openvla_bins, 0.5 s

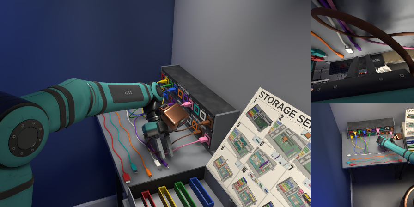R 40 178 914, 28 94 -22, 91 -18 38, 21. Camera 641, 2 -88 -48

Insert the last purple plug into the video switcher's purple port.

126 143 139 129 127 127 48
